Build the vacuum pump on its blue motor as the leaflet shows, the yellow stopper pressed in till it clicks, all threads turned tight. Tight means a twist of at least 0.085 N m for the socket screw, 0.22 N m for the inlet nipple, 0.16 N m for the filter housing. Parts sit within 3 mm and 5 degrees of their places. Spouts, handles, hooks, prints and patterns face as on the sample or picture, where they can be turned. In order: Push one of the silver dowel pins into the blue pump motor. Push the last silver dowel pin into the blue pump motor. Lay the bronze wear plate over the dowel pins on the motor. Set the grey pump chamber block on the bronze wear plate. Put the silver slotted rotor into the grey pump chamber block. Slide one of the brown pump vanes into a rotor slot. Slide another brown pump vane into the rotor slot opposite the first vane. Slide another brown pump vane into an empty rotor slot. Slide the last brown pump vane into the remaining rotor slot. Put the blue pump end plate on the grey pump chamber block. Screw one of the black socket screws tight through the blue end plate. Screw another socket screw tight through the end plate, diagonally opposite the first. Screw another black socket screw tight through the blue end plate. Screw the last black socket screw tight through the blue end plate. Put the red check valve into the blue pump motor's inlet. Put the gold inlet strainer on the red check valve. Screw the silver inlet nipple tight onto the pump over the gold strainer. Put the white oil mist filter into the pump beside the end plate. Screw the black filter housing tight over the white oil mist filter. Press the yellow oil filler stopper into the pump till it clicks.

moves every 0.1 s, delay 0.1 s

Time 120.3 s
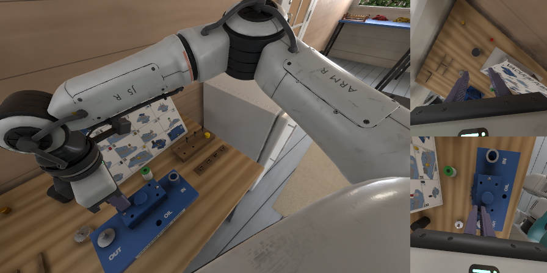C545 R447597286500600500568500427008e515515315 L385559308500600500500500600054e381510236

hold
hold
R500500500500496500500
R500500500500477500500
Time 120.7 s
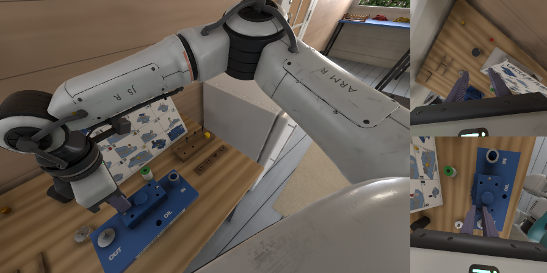C545 R447597286500600500570500428017e515515315 L385559308500600500500500600054e381510236

R500500500500457500500
R500500500500447500500
R500500501500445500500
R500500500500444500500
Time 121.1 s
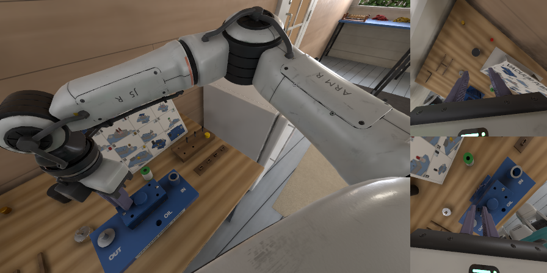C545 R447597286500600500598500482017e515518316 L385559308500600500500500600054e381510236

R500500500500444500500
R500500500500445500500
R500500501500445500500
R500500501500445501500
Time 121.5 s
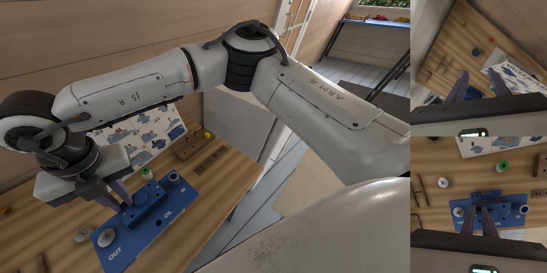C545 R447597286500600500573500569017e515522317 L385559308500600500500500600054e381510236

R500500500500445500500
R500500500500444500500
R499500499500444500500
R500500500500445500500
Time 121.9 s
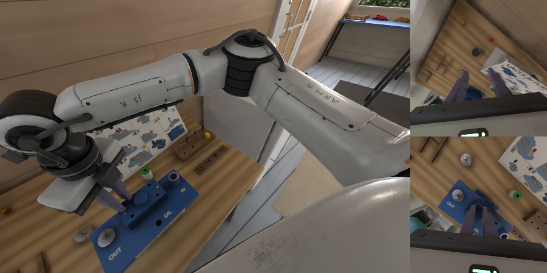C545 R447597286500600500498500600017e515525317 L385559308500600500500500600054e381510236

R500500500500445500500
R500500500500444500500
R500500500500444500500
R500500500500445500500
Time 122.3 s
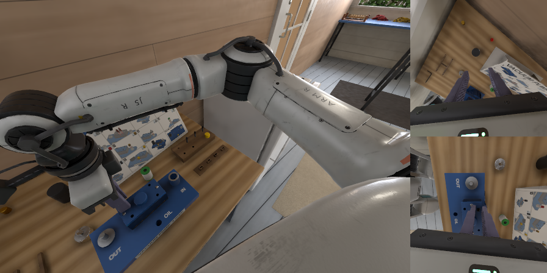C545 R447597286500600500432500573017e515527318 L385559308500600500500500600054e381510236

R500500500500445500500
R500500500500445500500
R500500500500444500500
R500500500500444500500
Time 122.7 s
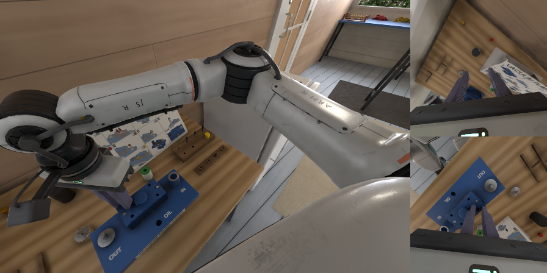C545 R447597286500600500401500489017e515529318 L385559308500600500500500600054e381510236

R500500500500445500500
R500500500500445500500
R500500500500448500500
R500500500500467500500
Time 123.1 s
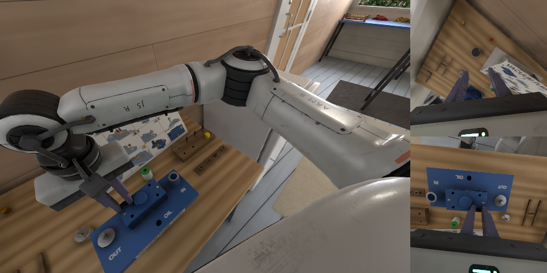C545 R447597286500600500440500420017e515531318 L385559308500600500500500600054e381510236

hold
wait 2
R500500500500500500483
hold
hold
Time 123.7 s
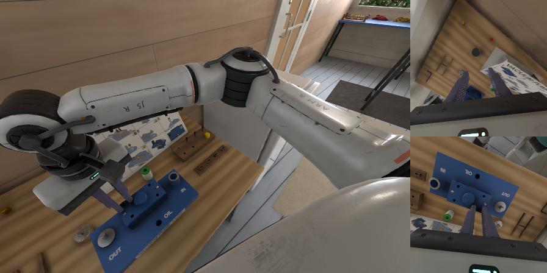C545 R447597286500600500448500415017e515531318 L385559308500600500500500600054e381510236

hold
hold
hold
R500500500500513500500
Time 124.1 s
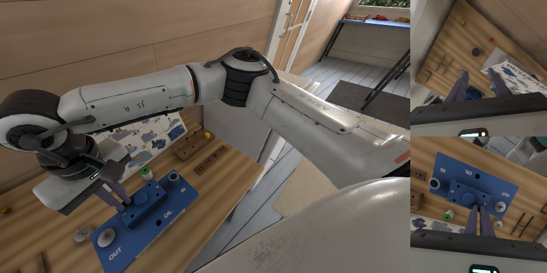C545 R447597286500600500448500415007e515531318 L385559308500600500500500600054e381510236

R500500500500535500500
R500500500500550500500
R500500500500554500500
R500500500500555500500
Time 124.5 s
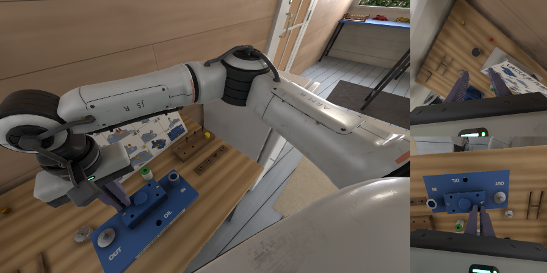C545 R447597286500600500407500463007e515530318 L385559308500600500500500600054e381510236

R500500500500556500500e500492499
R500500500500556500500
R500500500500555500500
R500500500500555500500
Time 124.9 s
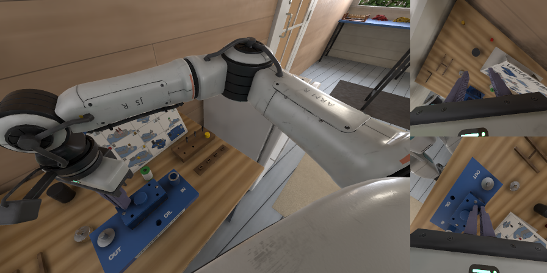C545 R447597286500600500406500535007e515527318 L385558308500600500500500600054e381510236

R499500500501556500500
R499500500501556500500
R499500500500555501500
R499500501500555501500
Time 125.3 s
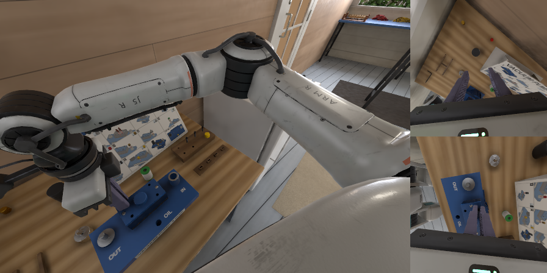C545 R447597286500600500472500596007e515525317 L385558308500600500500500600054e381510236

R499500501500556501500
R499500501501556501500
R499500501501555500500
R499500501500555500500
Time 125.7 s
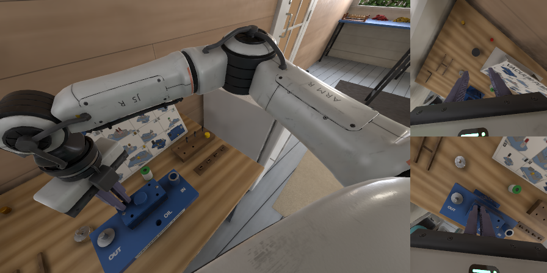C545 R447597286501600501552499586007e515523317 L385558308500600500500500600054e381510236

R499500501500556501500
R500500501501556501500
R500500501501556500500
R500500501500556500500
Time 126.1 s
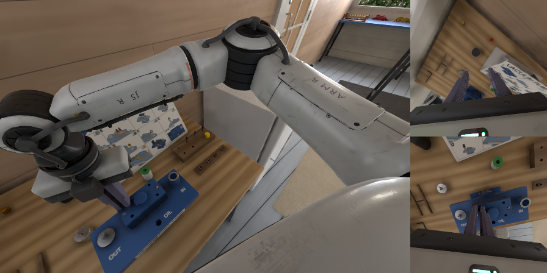C545 R447597286500600500598500519007e515520316 L385558308500600500500500600054e381510236

R500500501500555500500
R500500501500555500500
R500500501501556500500
R500500501501543500500
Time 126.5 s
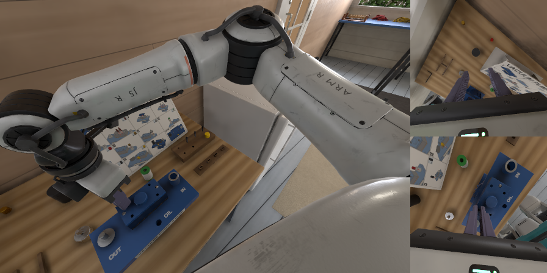C545 R447597286500600500580500440007e515517315 L385558308500600500500500600054e381510236

R500500501500521500500
hold
hold
R500500501500500500510
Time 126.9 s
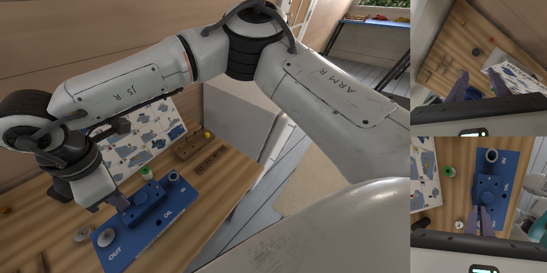C545 R447597286500600500567500426007e515516315 L385558308500600500500500600054e381510236

hold
hold
hold
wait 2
R500500499500495500500
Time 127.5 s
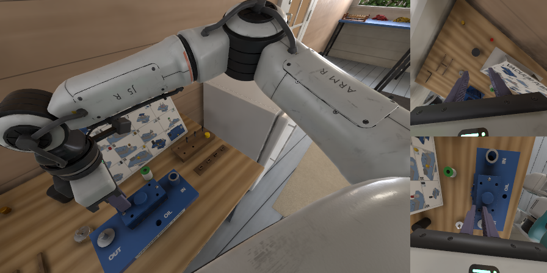C545 R447597287500600500567500426017e515516315 L385558308500600500500500600054e381510236

R500500499500475500500
R500500500500454500500
R500500500500444500500
R500500500501442500500
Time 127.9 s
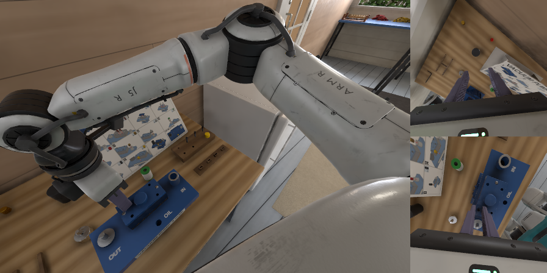C545 R447597286500600500593500464017e515519316 L385558308500600500500500600054e381510236

R500500500501442500500
R500500500500442500500
R500500500500442499500
R500500501500442500500
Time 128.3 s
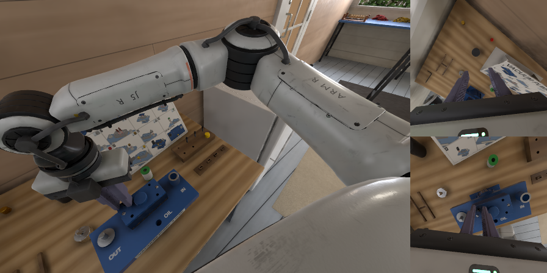C545 R447597286500600500588500548017e515522317 L385558308500600500500500600054e381510236

R500500500500442500500
R500500500500442500500
R500500500500442500500
R500500500500442500500
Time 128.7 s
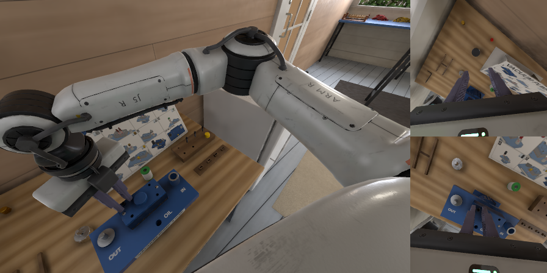C545 R447597286500600501520499598017e515525317 L385558308500600500500500600054e381510236

R500500500500442500500
R500500500500441500500
R500500500500441500500
R500500500500442500500
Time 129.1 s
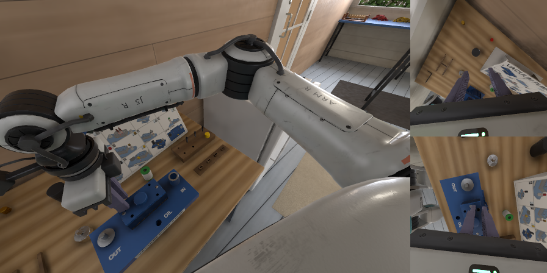C545 R447597286499600500437499578017e515527318 L385558308500600500500500600054e381510236

R500500500501442499500
R500500500501442499500
R500500499500442500500
R500500500499442500500
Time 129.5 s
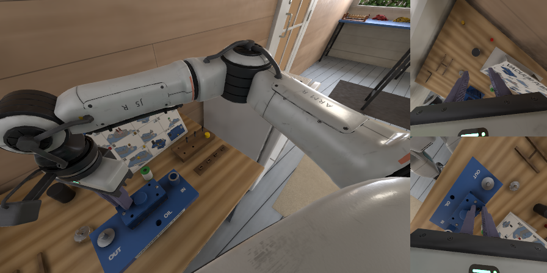C545 R447597286500600501400500502017e515529318 L385558308500600500500500600054e381510236

R500500500500442500500
R500500500500442500500
R500500500500442499500
R500500500501446500500
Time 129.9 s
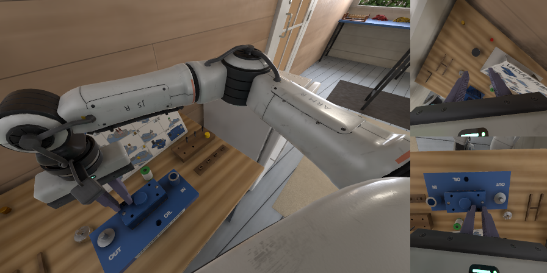C545 R447597286500600500434499425017e515531318 L385558308500600500500500600054e381510236

R500500499500466500500
R500500500500487500500
hold
hold
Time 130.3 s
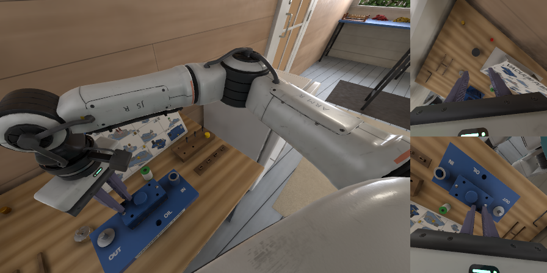C545 R447597286500600500470500405017e515531318 L385558308500600500500500600054e381510236

R500500500500501500482
hold
hold
hold
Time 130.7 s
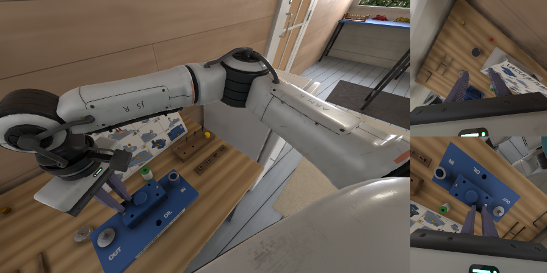C545 R447597286500600500469500405008e515531318 L385558308500600500500500600054e381510236

hold
hold
R500500500500504500500
R500500500500524500500
R500500500500546500500
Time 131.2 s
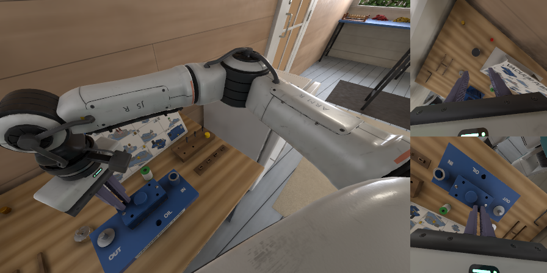C545 R447597286500600500463500407007e515531318 L385558308500600500500500600054e381510236

R500500500500556500500
R500500500500558500500
R500500500500558500500e499494499
R500500500500558500500
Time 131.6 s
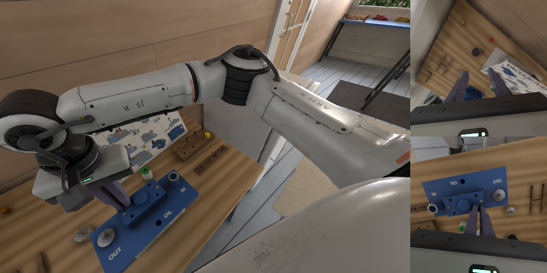C545 R447597286500600500403500475007e515529318 L385558308500600500500500600054e381510236

R500500500500558500500
R500500500500558500500
R500500500500558500500
R499500500500559500500
